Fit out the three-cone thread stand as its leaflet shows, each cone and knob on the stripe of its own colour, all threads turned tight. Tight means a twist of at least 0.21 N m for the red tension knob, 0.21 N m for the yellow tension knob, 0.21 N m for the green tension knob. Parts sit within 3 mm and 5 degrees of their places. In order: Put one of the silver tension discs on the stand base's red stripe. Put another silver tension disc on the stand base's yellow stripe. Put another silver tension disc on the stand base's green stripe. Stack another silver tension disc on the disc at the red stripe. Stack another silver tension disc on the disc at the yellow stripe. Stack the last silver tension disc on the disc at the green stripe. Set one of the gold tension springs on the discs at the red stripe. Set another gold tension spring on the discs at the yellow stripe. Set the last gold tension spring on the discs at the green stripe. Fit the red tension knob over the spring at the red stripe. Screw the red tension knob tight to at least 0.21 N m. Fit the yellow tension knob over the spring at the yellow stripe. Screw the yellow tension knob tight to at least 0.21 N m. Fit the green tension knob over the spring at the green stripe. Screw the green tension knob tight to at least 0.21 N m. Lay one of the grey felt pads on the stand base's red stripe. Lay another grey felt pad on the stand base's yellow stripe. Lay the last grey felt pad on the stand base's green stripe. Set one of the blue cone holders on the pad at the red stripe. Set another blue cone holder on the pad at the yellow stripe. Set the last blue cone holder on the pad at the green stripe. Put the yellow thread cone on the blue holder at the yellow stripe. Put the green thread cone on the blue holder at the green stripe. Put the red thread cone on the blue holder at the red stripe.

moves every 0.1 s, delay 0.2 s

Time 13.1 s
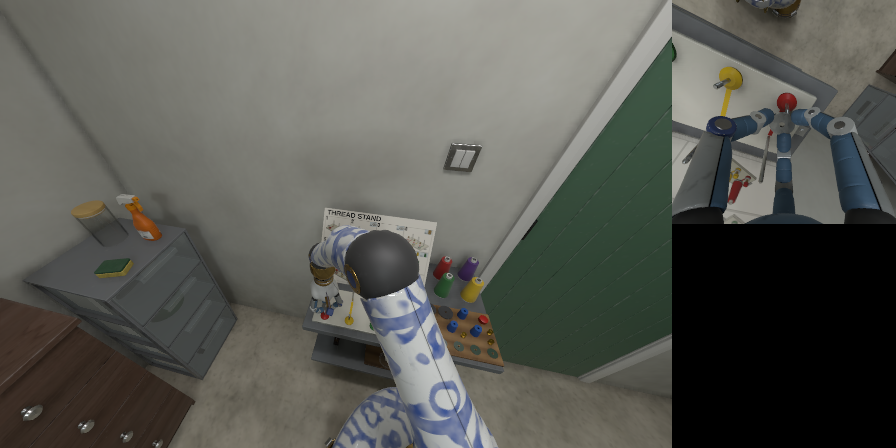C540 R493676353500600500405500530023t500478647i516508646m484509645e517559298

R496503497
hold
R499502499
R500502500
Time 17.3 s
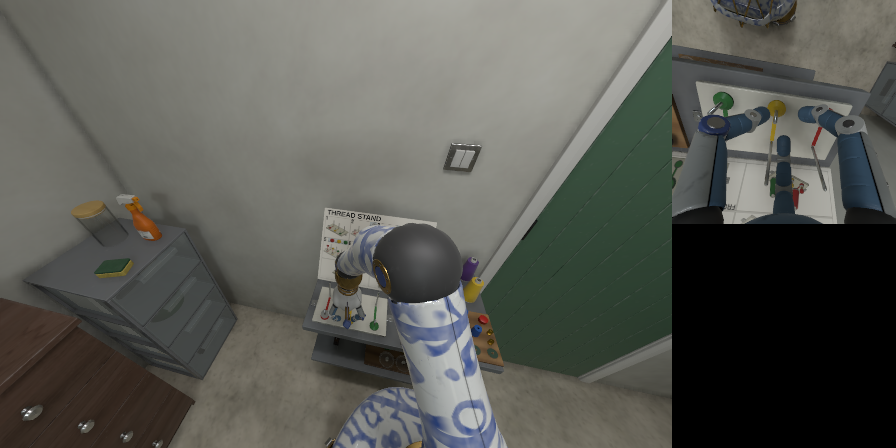C540 R515673343499600501421499562037t500473646i523514646m477513646e529548291

R549503491500523499500e513496498
R549503490500523499500e515497500
R549503490500523500500e516498502
R549504491500523500500e517500503
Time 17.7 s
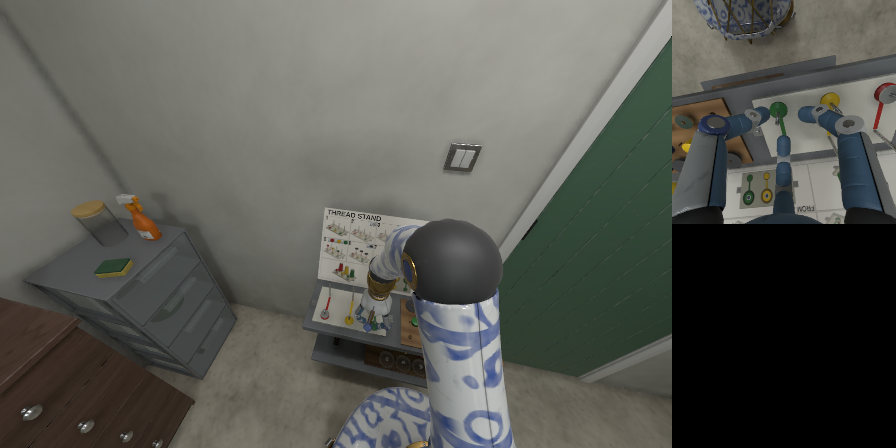C540 R537674338499600501448499585037t500473646i523514646m477513646e536546289

R549504491499523499500
R549504491499523499500
R548505490500522499500
R544505491500518499500
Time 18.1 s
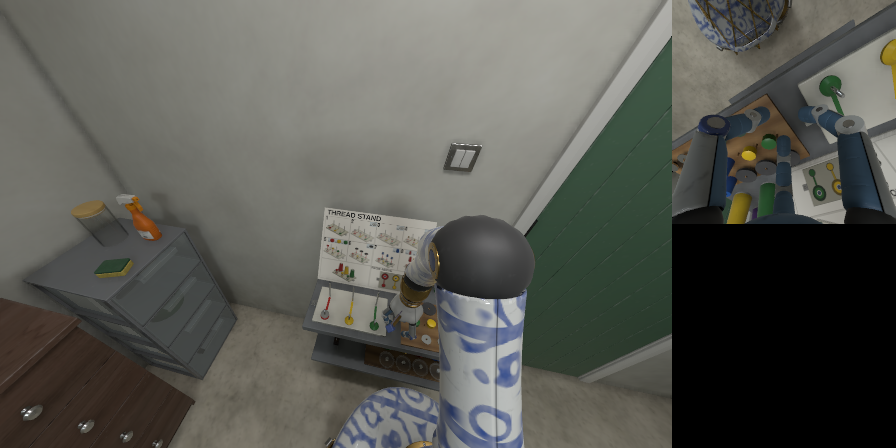C540 R558676334499600500480500598037t500473646i523514646m477513646e543547291

R536505493500513500500
R523506496500507500500
R510506498
R502504500
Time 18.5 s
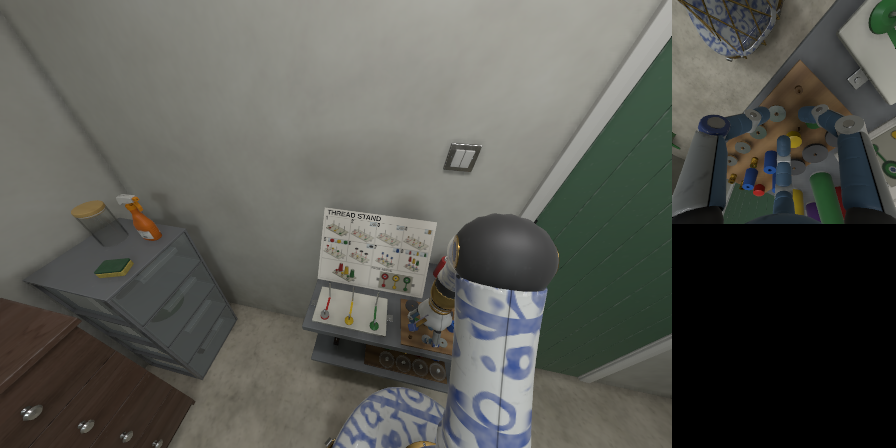C540 R576678331499600500504500600037t500473646i523514646m477513646e551548294

R500501500
hold
hold
R500500500
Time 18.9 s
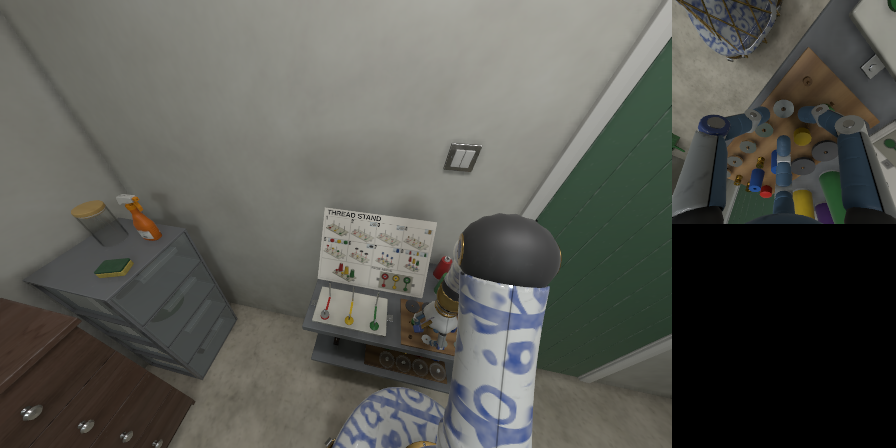C540 R577679331500600500505500600037t500473646i523514646m477513646e552549294

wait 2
R499506499
R499512499
R499517499
R500519499
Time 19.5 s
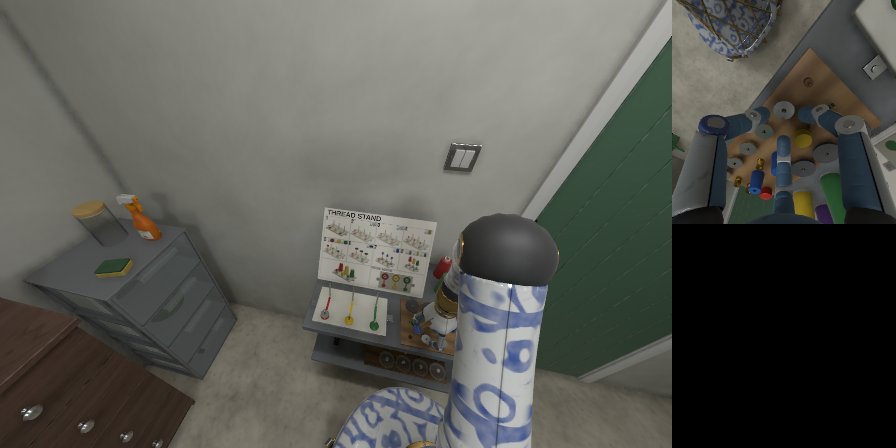C540 R577682330500600500505500600037t500473646i523514646m477513646e552550296

R500516499
R500510500
hold
hold
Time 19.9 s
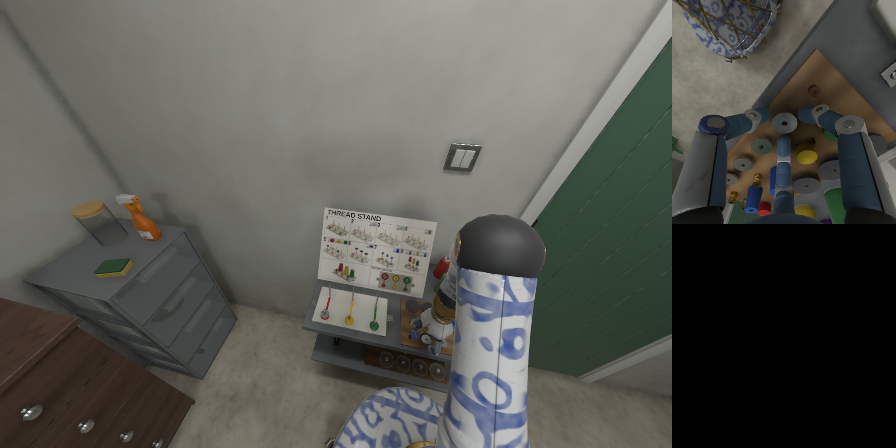C540 R577689330500600500504500600037t500473646i523514646m477513646e555554301

hold
Rt500502500i498499500m501500500
Rt500504500i496498500m503499500
hold
Rt500504500i496498500m503498500
Rt500504500i496498500m503498500
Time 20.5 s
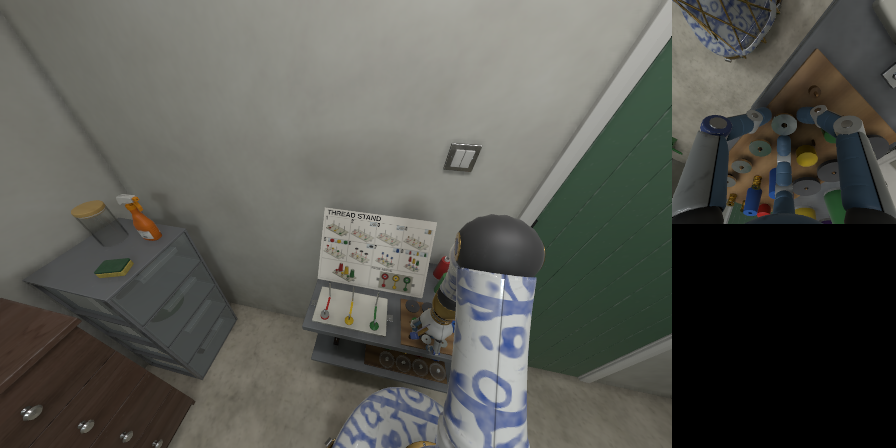C540 R577689330500600500505500600032t500476646i521512646m479512646e555554301

Rt500504500i496498500
Rt500504500i496497500m503498500
Rt500502499i496497498m503498499
Rt500508496i488493493m512493494
Rt500515492i480488488m519489489
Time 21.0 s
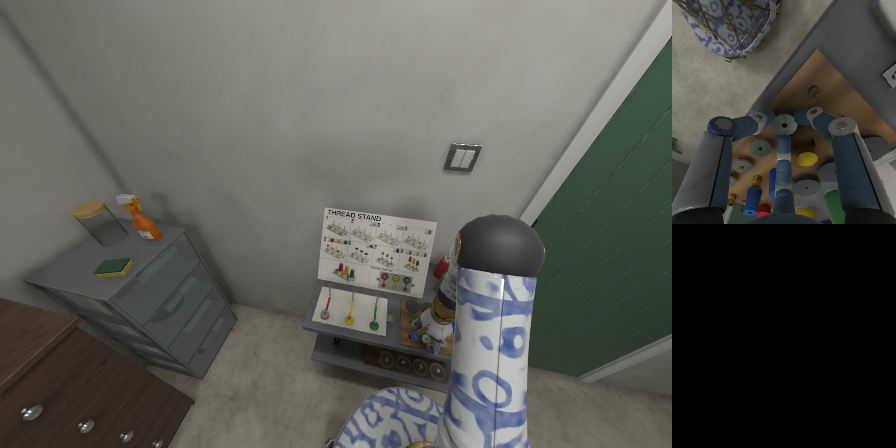C540 R577689330500600500504500600026t500480647i518511647m481511646e555554301

Rt500516492i480488488m520489488
R500495500m519491489
R499489500i480488488
R491482502500498500500m519492490
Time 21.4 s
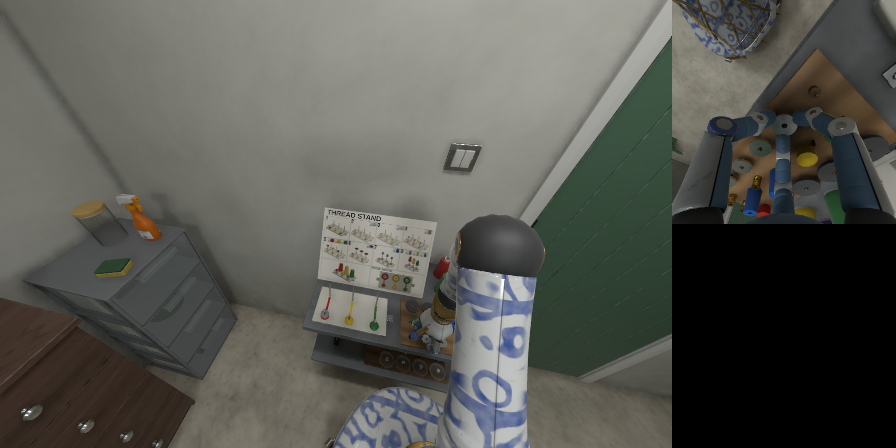C540 R577689330500600500505500600022t500481645i517510646m483508645e555554300

R480478505500496500500
R468478508500494500500
R460480511500492500500
R456484512500490500500
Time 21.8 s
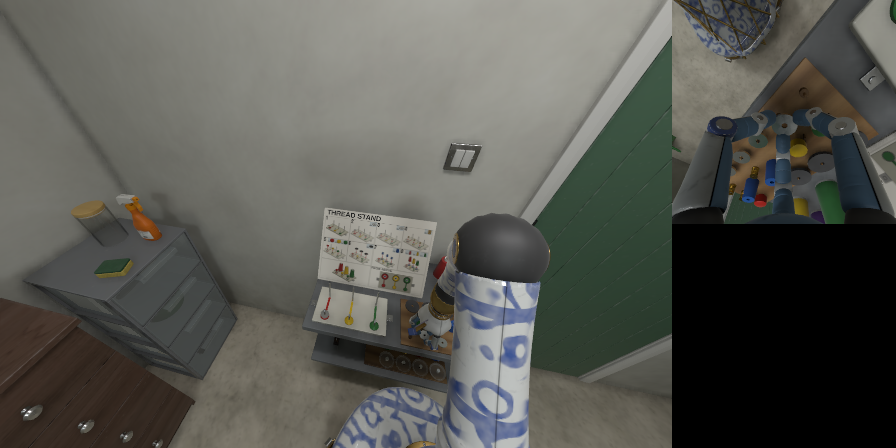C540 R571681332500600500501500600022t500481645i517510646m483509645e548548294

R454488512500490500500e473497492
R453489513500490500500
R453488513500490500500
R453492512500490500500
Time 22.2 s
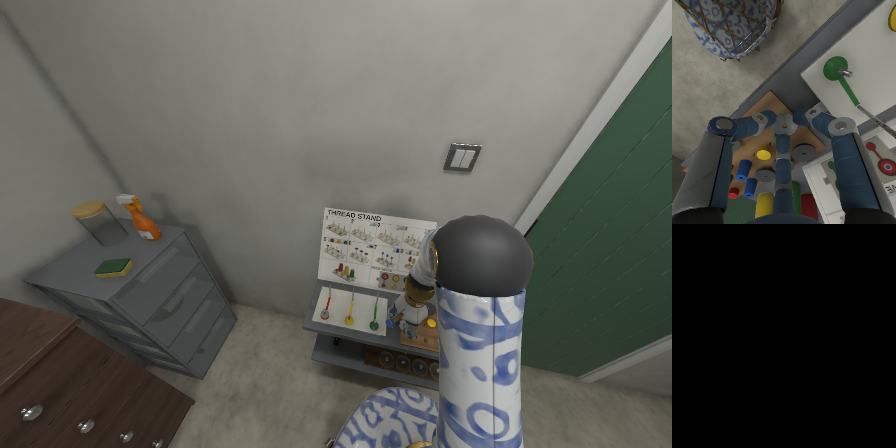C540 R551674337500600500486500599022t500481645i517510646m483509645e536546290

R453498513500490501500
R452504513500490501500i480487488m519493491
R453508512500491501500
R459509511500493500500
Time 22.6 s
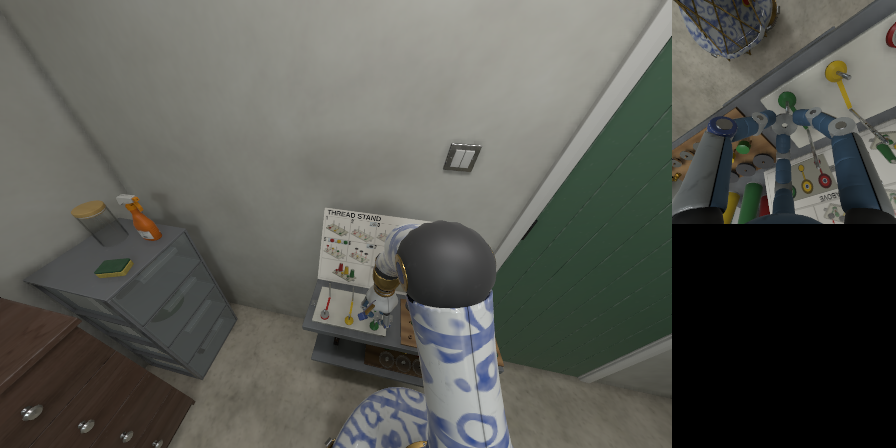C540 R531672343500600500471500596022t500481645i517510646m483509645e528548290

R468509509500495500500
R482508505500497501500
R493507501
hold
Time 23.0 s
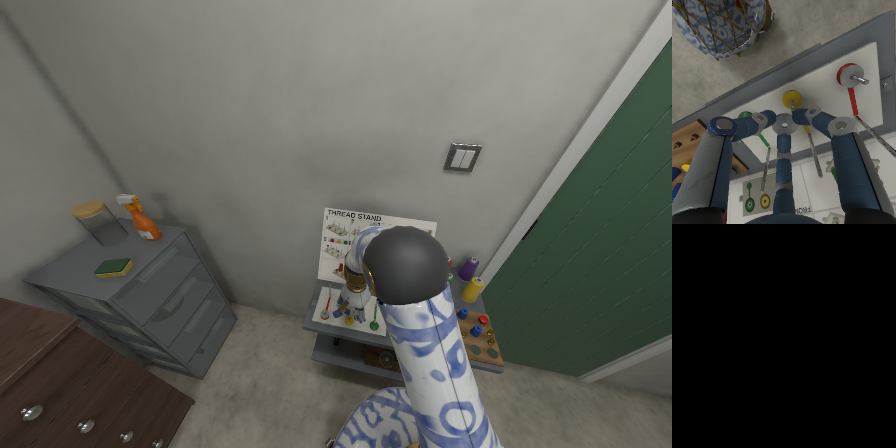C540 R514676347500600499462501593022t500481645i518509646m484510645e521553293

R500501500
hold
hold
hold
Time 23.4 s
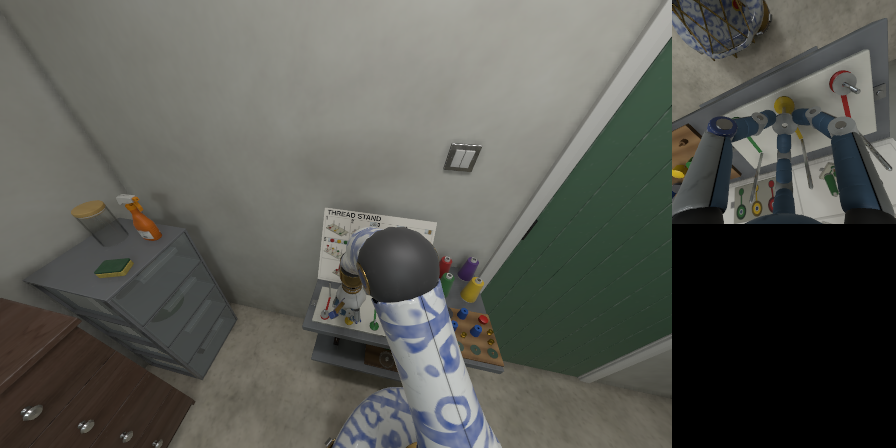C540 R513677347500600500462500592022t500481645i518509646m484510645e521554294

R500500500
R500502499i479489487
R500503499
R500503500
R500502500
hold
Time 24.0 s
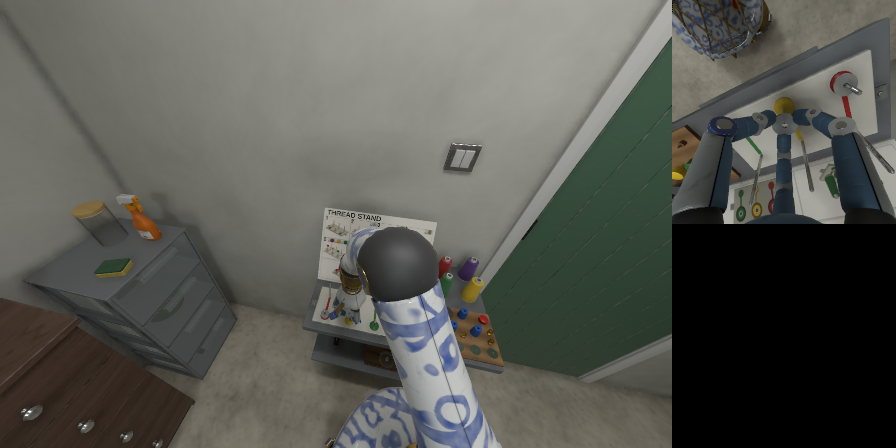C540 R513678347500600500462500592022t500481645i517510646m484510645e521554295

R500501499
R501502500
R501502500
R500502500
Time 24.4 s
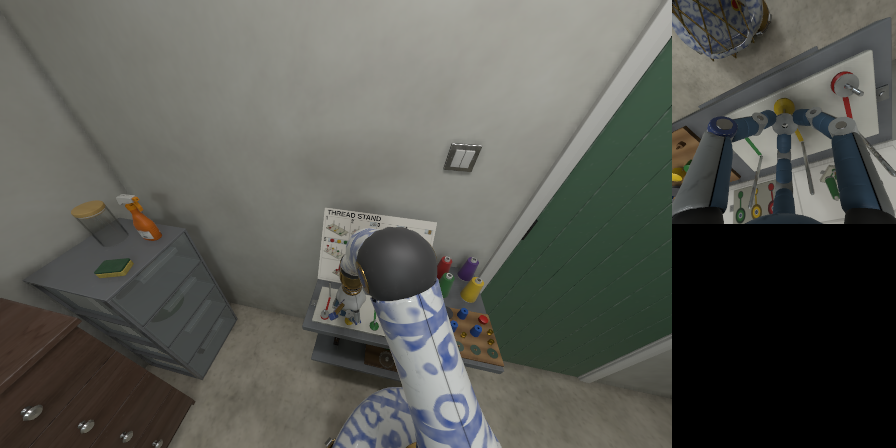C540 R514679347500600500462500592022t500481645i517510646m484510645e521554295

R500503499
R500504500
R500505500
R500505500
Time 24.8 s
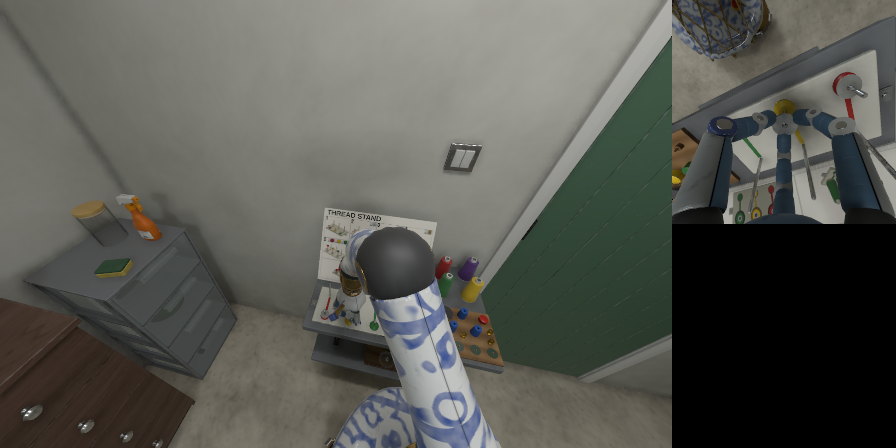C540 R513681347500600500462500592022t500481645i517510646m484510645e520555296

R500506500
R501506500
R501505500
R500505500
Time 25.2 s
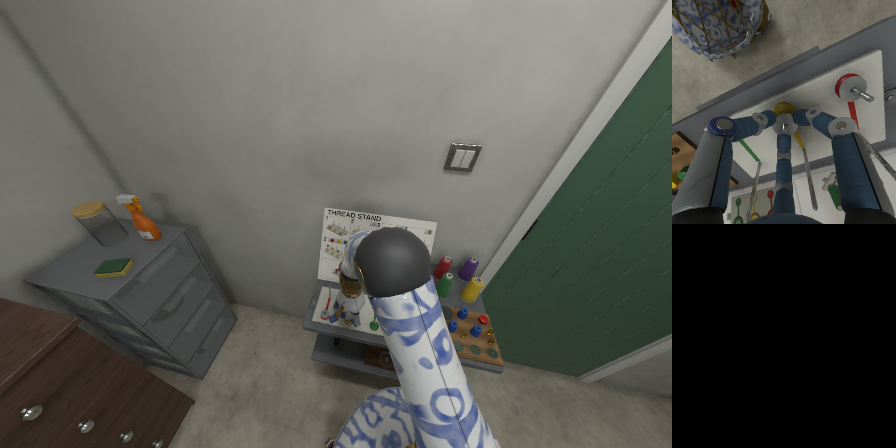C540 R513683347500600500462500592022t500481645i517510646m484510645e520556297

R500505500
R500505500
R500505500
R500505500
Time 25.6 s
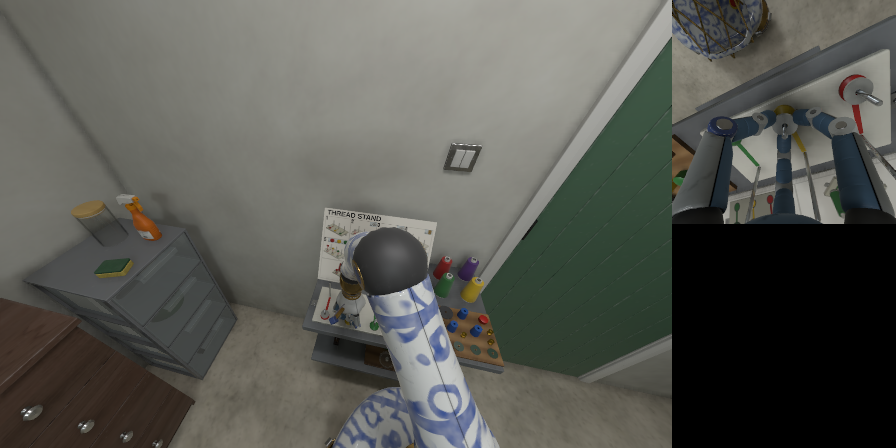C540 R514686347500600500462500592022t500481645i517510646m484510645e520558299

R500504500
hold
hold
hold
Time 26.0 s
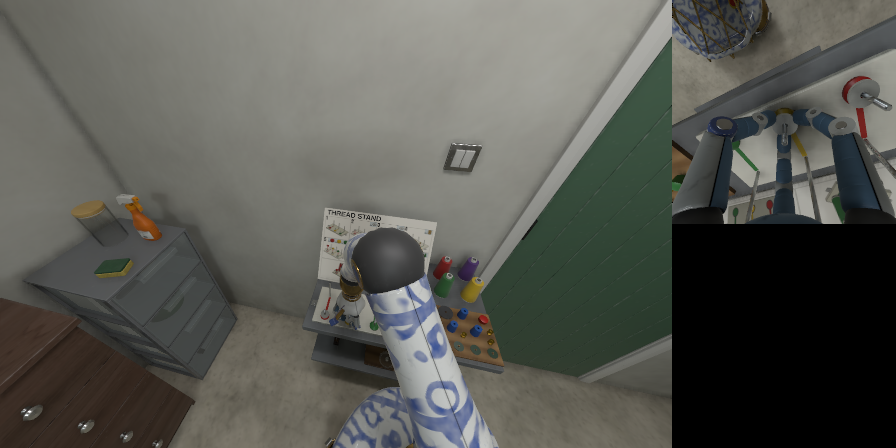C540 R514687347500600500462500592022t500481645i517510646m484510645e520559300

Rt500507497i489494495m510496496
R500500500500499500500t500501500i499500500m501500500
R500499500t500499500i501500500m499500500
R500497499500499500500t500498500i501500500m499501500
R501491498t500498499i501501499m499501499
R504483496500499500500t500498499i502501499m498501499
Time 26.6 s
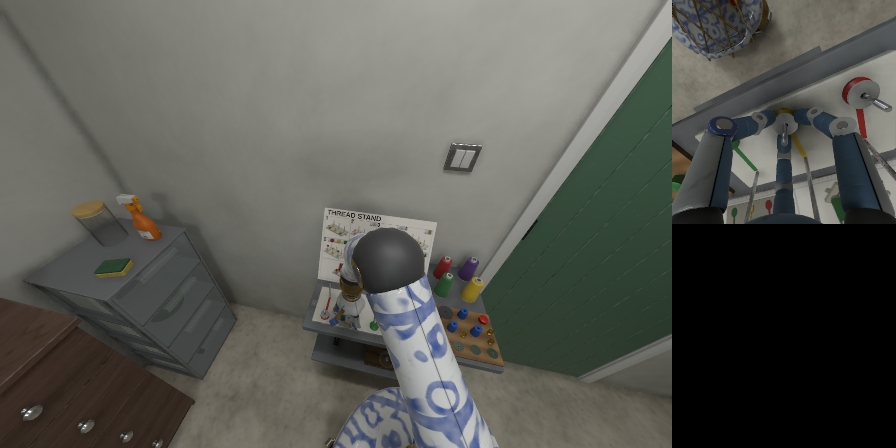C540 R514687347500600500461500592026t500480646i519511647m482511646e520558299

R513475490500498500500t500497500i503502500m497501500
R523471485500497500500i502501500m498501500
R537477485500496500500t500497501m498501501e520480481
R548488488500495500500i501501500m498501501
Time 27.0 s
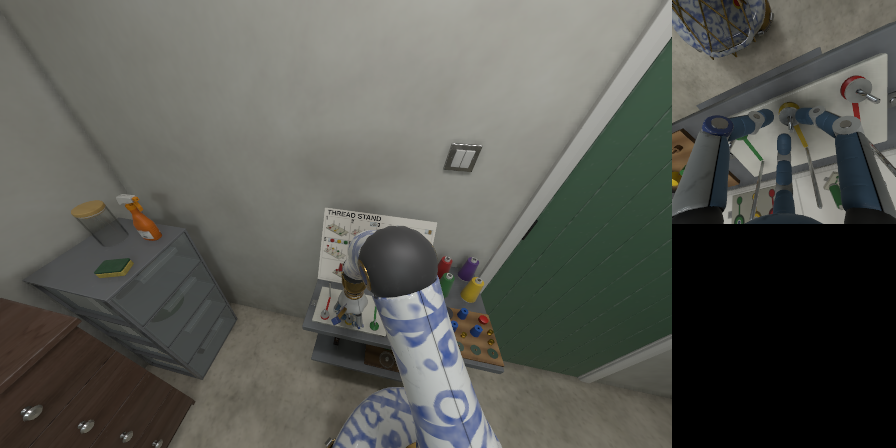C540 R517679344499600500459500591031t500477645i521512646m480512645e525551292

R552497489499495500500t500498501m498501501
R554501489499495499500t500498501
R553502489500495499500i501500500
R553503488500495500500t500499500m499501500
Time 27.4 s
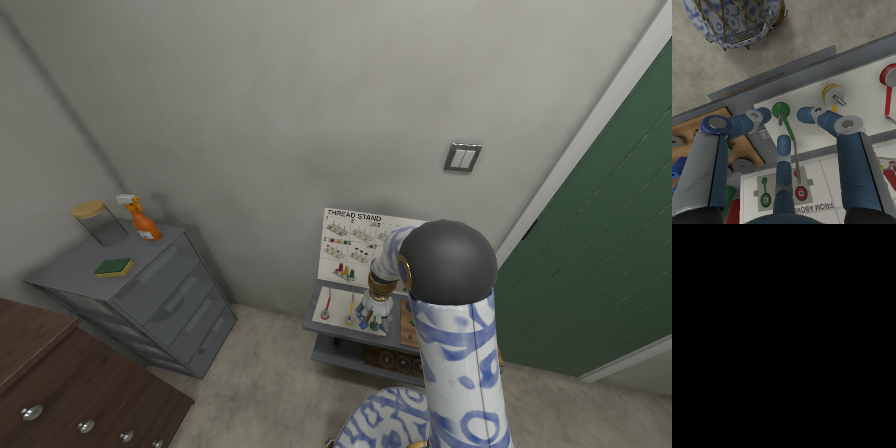C540 R538674338499600500452499588035t500474646i522513646m478513646e536546290

R553504488500495500500
R553504489500495499500
R553503490500495499500
R552503490500495500500
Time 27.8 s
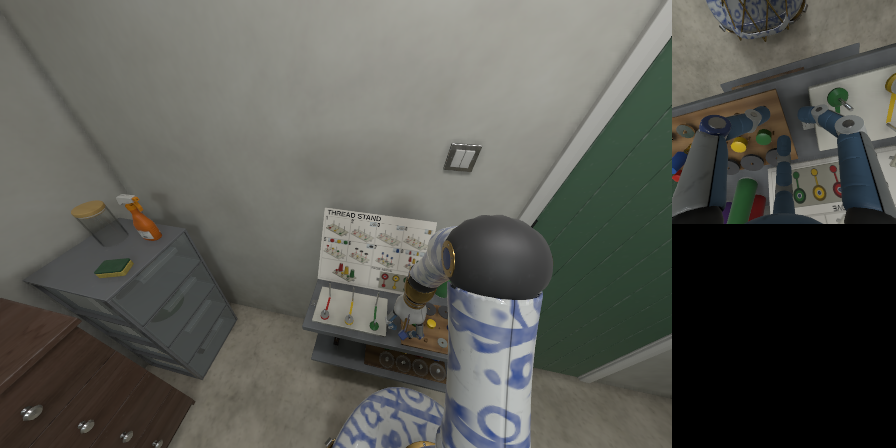C540 R561676333499600500446499584037t500473647i523513646m477513646e549546290

R549504490500496500500
R542505491500497499500e520506504
R527506495
R513506498
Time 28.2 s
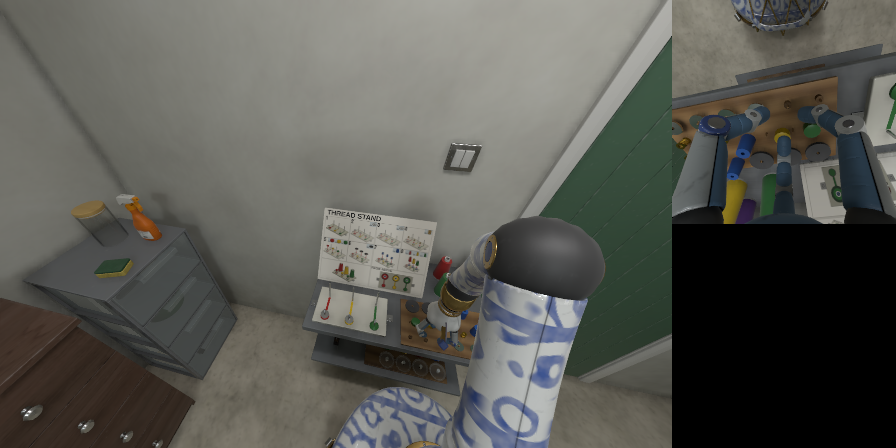C540 R583677329499600500440499580038t500473647i523513646m477514646e560547291

R505504499
hold
R499500500
hold
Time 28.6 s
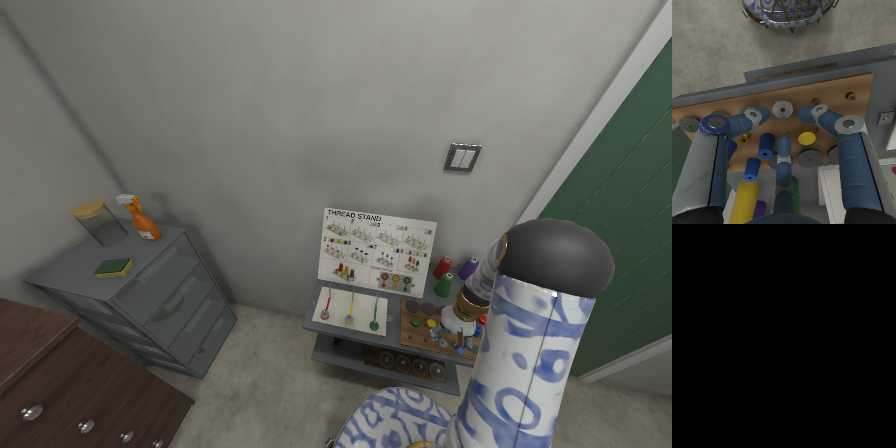C540 R589680328500600500439500580038t500473647i523513646m477514646e563549292

hold
hold
R500506499
R501512499
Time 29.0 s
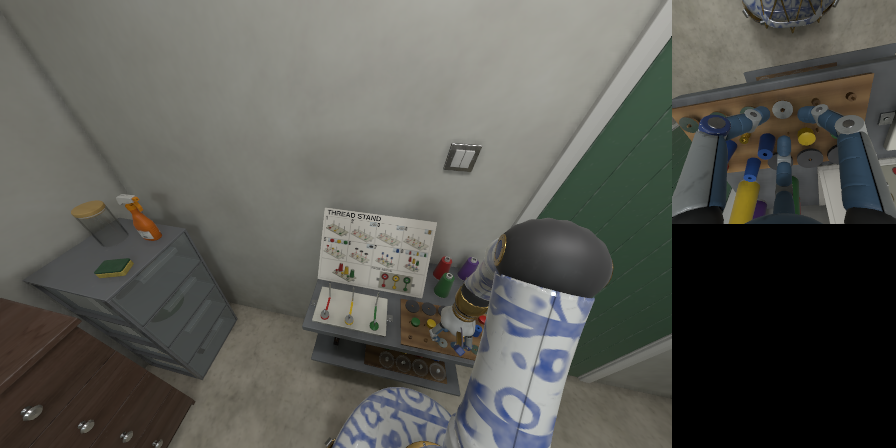C540 R589680328500600500440500580038t500473647i523513646m477514646e562549292

R501518500
R500519500
R500515500
R500509500
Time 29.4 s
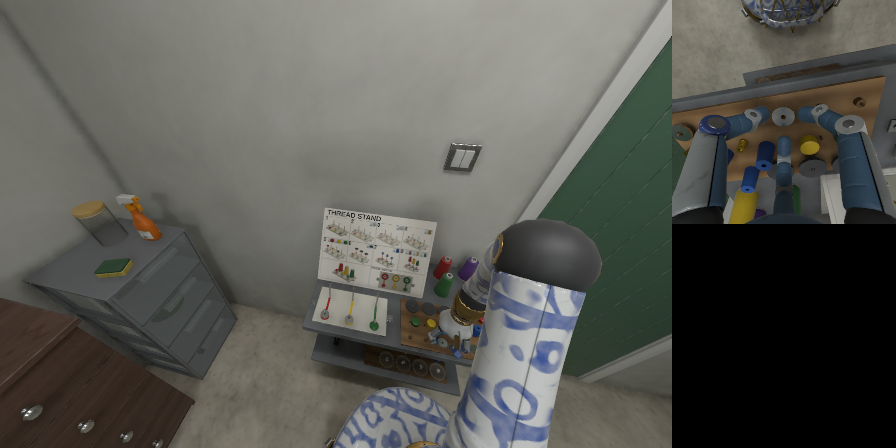C540 R589687327500600500440500580038t500473647i523513646m477514646e565553296

R500504500
hold
hold
Rt500503500i498499500m502499500
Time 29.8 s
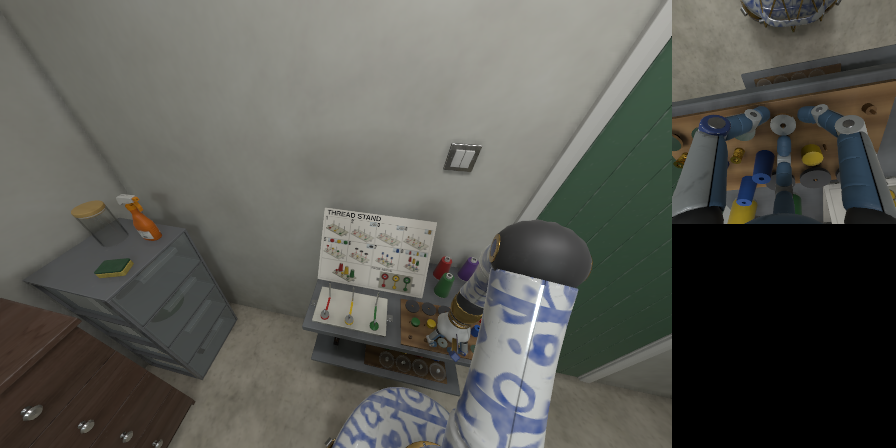C540 R589689328500600500440500580037t500474647i523513646m477514646e566554298

Rt500505500i497498500m504498500
hold
Rt500505500i497498500m504498500
Rt500505500i496498500m504498500
Rt500505500m504497500
Rt500499500i496498500m499500500
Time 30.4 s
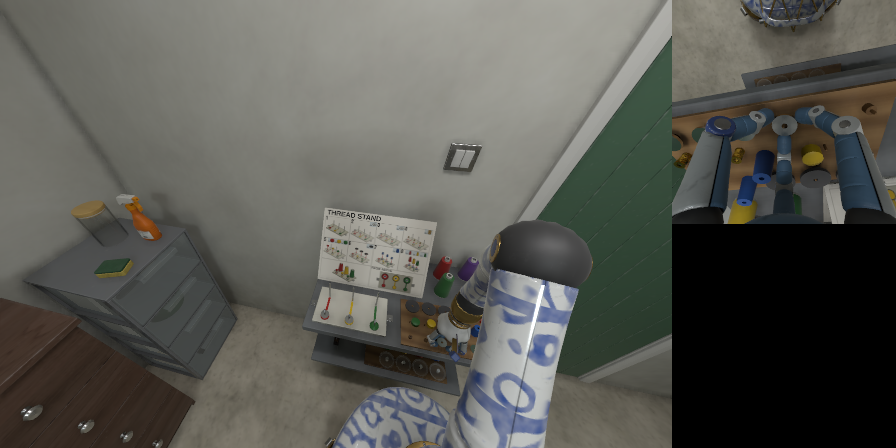C540 R589689328500600500440500580027t500479647i519511646m481511646e566554298

R500501500t500504498i496498498m504497498
Rt500511495i488493494m513492493
Rt500517492i481489489m521488489
R500499500t500518491i480489488m521488487
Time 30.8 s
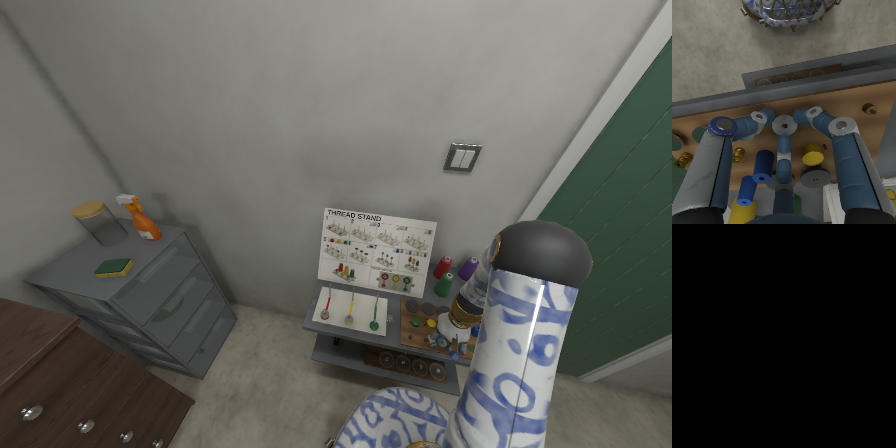C540 R589689328500600500440500580024t500481646i518510646m482510646e566554298

R500495500i480488488m520490489
R498489500t500516492
R490481501
R480476502
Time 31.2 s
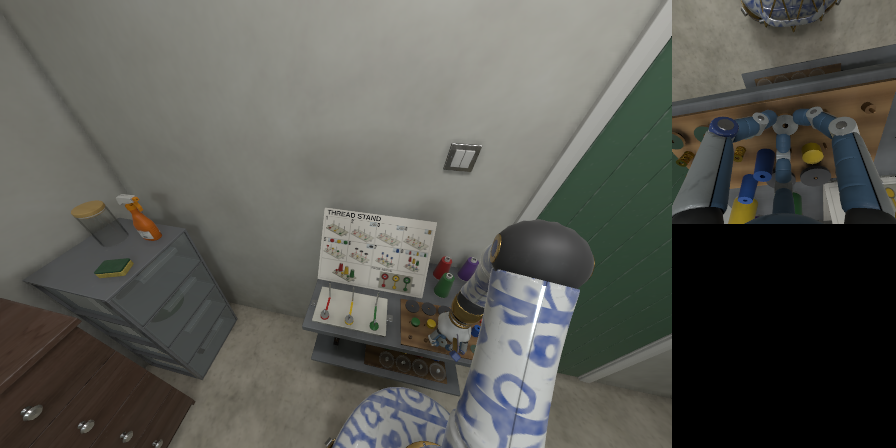C540 R589687327500600501440500580022t500482646i518510646m483509645e565553296

R469475503
R459477505
R453483507
R452489511
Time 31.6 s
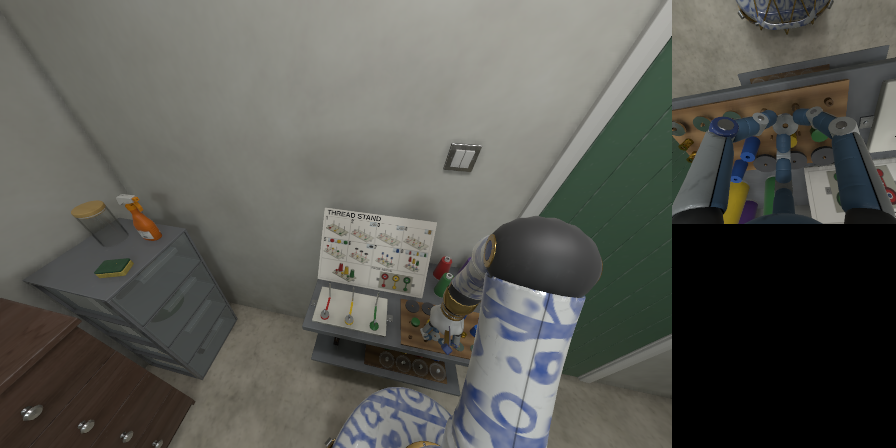C540 R576677329500600501440500580022t500482646i518510646m483509645e555546289

R452494514m520492489
R452498515
R452502516e474506507
R453504517
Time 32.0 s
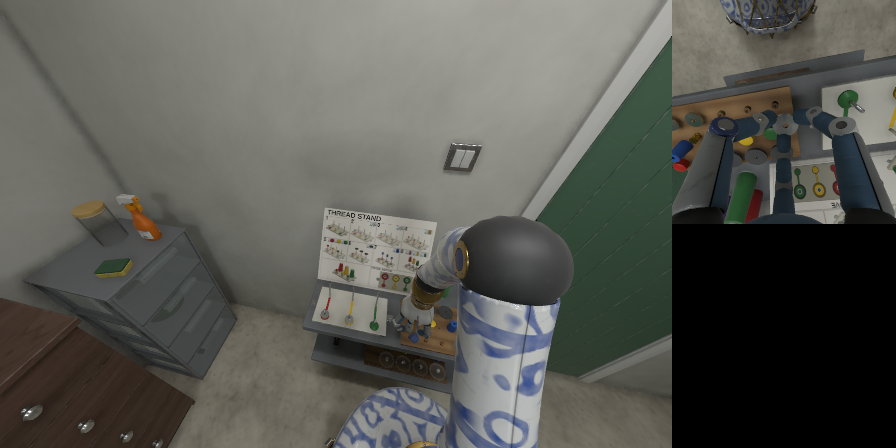C540 R555673335500600501440500580022t500482646i518510646m484510645e544545288

R459505516
R468506513
R480506508
R491506503
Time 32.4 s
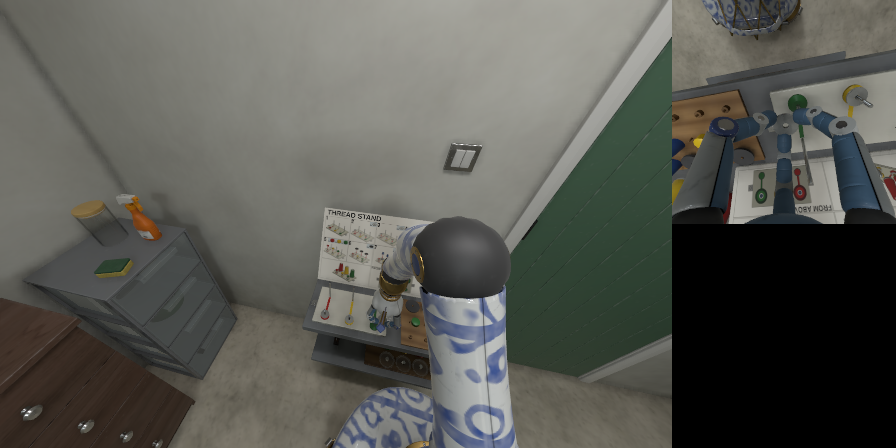C540 R537676341500600500440500580022t500482646i518510646m484510645e534548292

hold
hold
hold
hold
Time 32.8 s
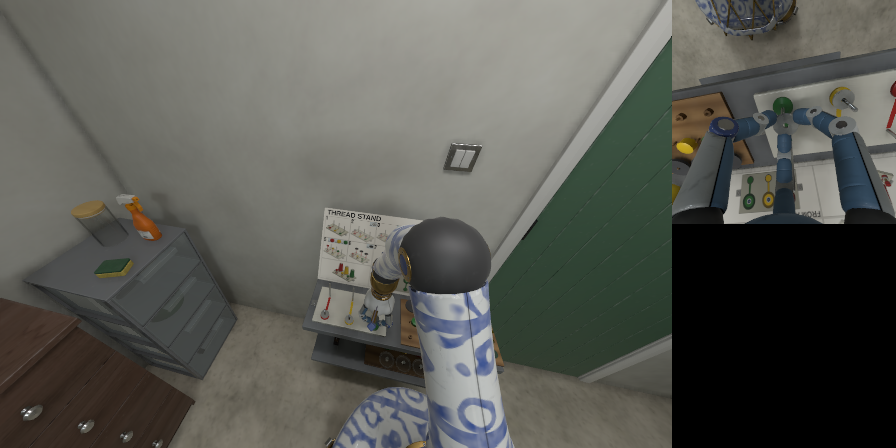C540 R535677342500600500440499580022t500482646i518510646m484510645e533549293

hold
R501500500
R503501500
R503502499
R502502499t500515493i479488487
R501502500
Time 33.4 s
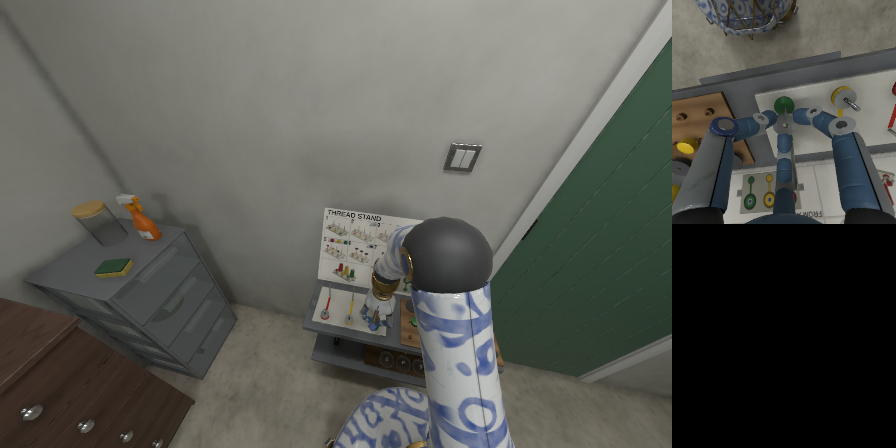C540 R535678342500600500440499580022t500482646i518510646m484510645e534549294

R500502500
hold
R500501500
R500502500
